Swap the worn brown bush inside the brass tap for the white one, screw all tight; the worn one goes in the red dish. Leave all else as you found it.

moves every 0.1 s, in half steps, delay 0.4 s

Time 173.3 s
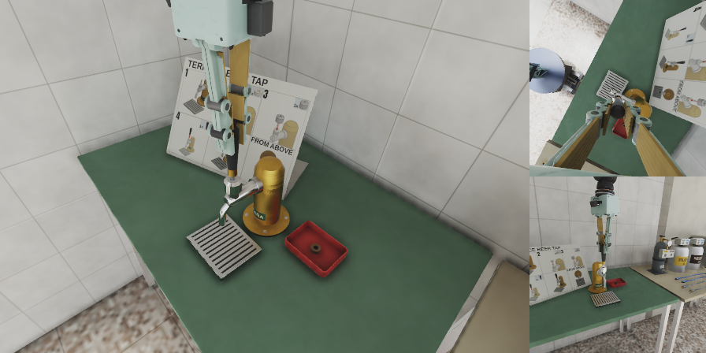C541 R490565351500600500559500581027e446411267

R499500502500548500500
R499500502500550500500
R499500502500550500500
R500500500500552500500
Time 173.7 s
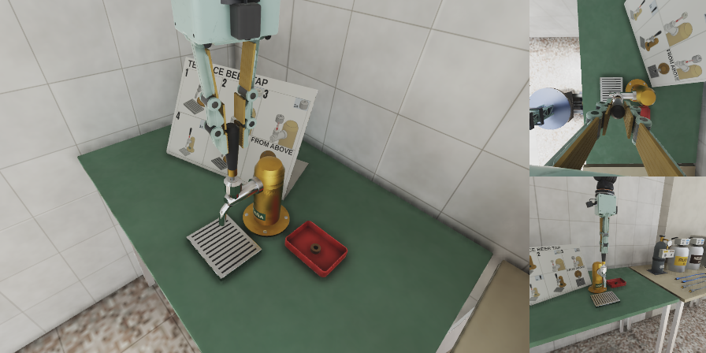C541 R490565351500600500588500547027e446411267

R498500499500544500500
R498500499500526500500
R498500499500512500500
hold
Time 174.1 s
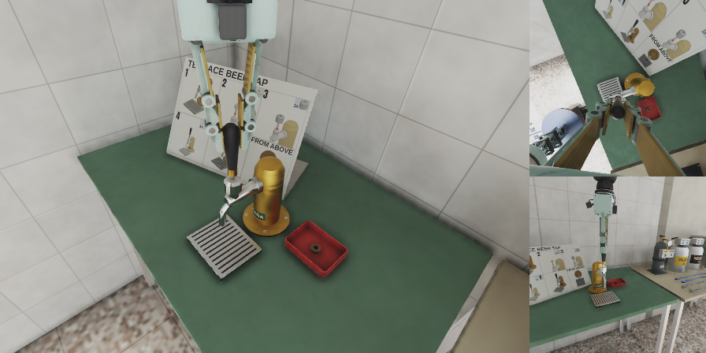C541 R490565352500600500599500516028e446411268

hold
R498500499502504501529
hold
hold
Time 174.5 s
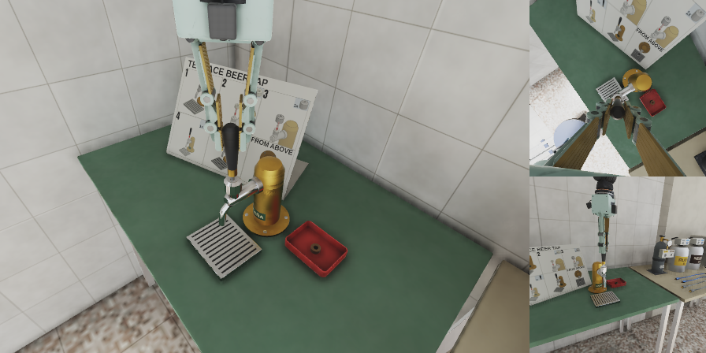C541 R490565352500600500600500502027e446411268

R501496498
R501482498
R501462498
R500432500
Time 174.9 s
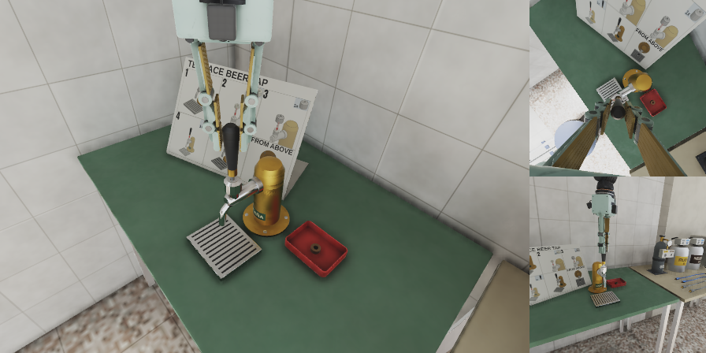C541 R490565352500600501600500501046e446410267

R500410500
R500402500
R500408500
R500428500
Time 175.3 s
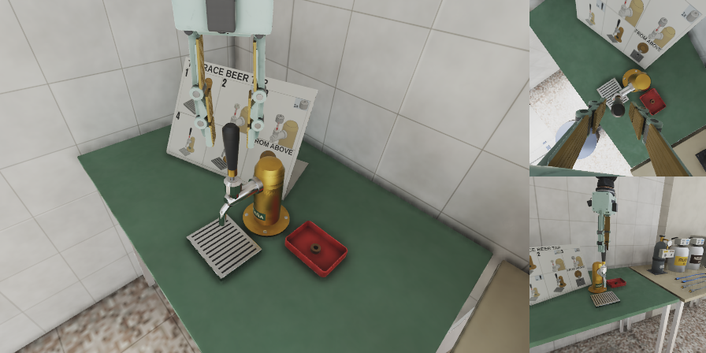C541 R490559351500600501600500500056e444408264

R498446499
R500468500
R502480501
hold
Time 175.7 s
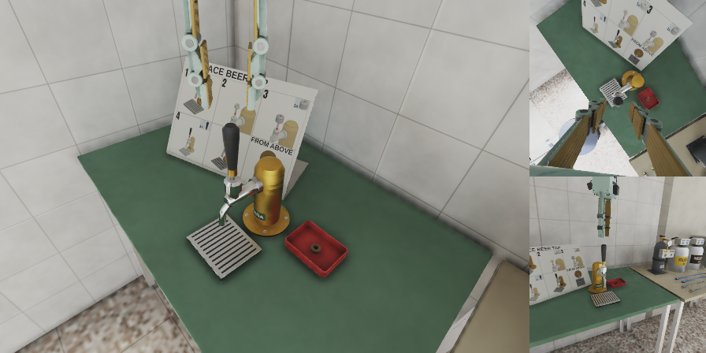C541 R490540351500600501600500500056e440402257

hold
hold
hold
hold
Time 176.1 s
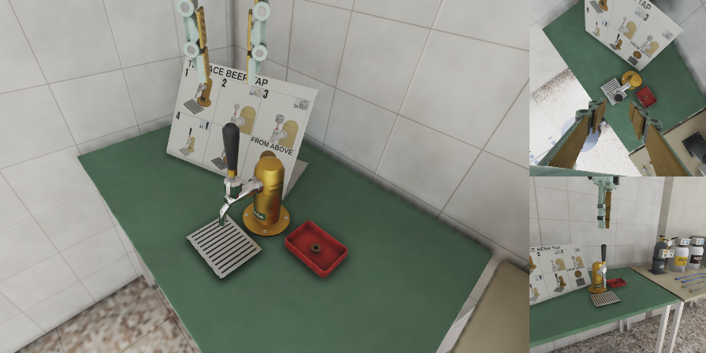C541 R490533351500600501600500500056e440401256

hold
hold
hold
hold
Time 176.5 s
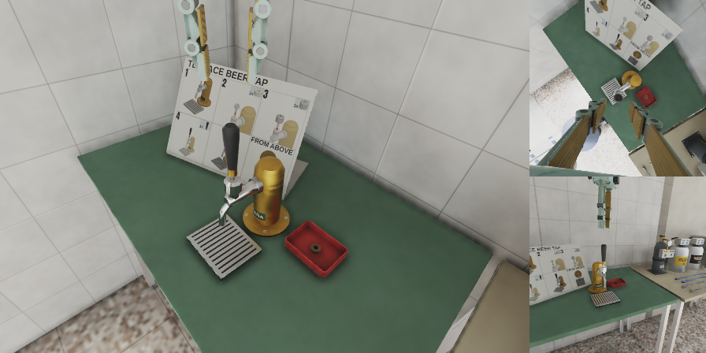C541 R490533351500600501600500500056e440401256

hold
hold
hold
hold
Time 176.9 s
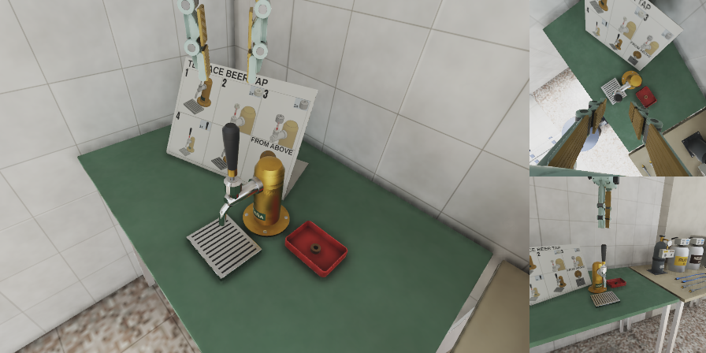C541 R490533351500600501600500500056e440401256

hold
hold
hold
hold
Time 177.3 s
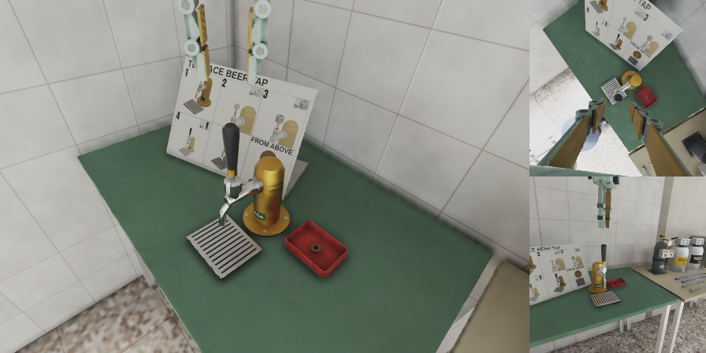C541 R490533351500600501600500500056e440401256

done
